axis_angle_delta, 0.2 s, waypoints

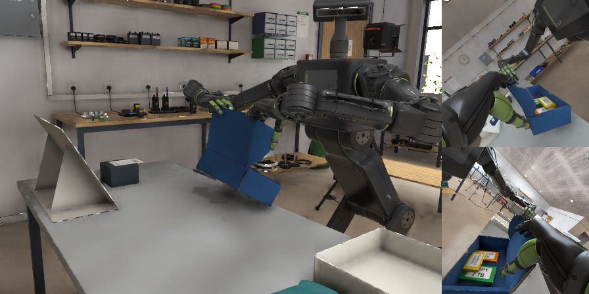R 427 -86 1028, -4 54 -84, -13 83 54, 93, tips 15 -8 124, 21 101 126, 4 100 125, -13 99 122, -30 101 104. L 430 163 1041, -6 -56 -83, 15 81 -56, 94, tips 15 7 124, 21 -100 125, 4 -103 125, -13 -106 122, -28 -100 104. Base. Camera 1013 1016 1202, -45 -87 -20, -89 46 1

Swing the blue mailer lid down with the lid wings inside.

right position: 0.0 -0.1 0.0; rotation: 0.93 0.21 -0.29 0.6; gripper: 9.3; thumb: 0.0 0.0 0.0; index: 0.0 0.0 0.0; middle: 0.0 0.0 0.0; ring: -0.5 -0.3 0.1; little: 0.9 0.3 -0.3
left position: 0.0 0.1 0.0; rotation: -0.97 -0.02 -0.23 0.3; gripper: 9.2; thumb: 0.0 -0.1 0.0; index: 0.0 0.0 0.0; middle: -0.3 0.5 0.0; ring: 0.4 -0.2 -0.1
base: 0.0 0.0 0.0
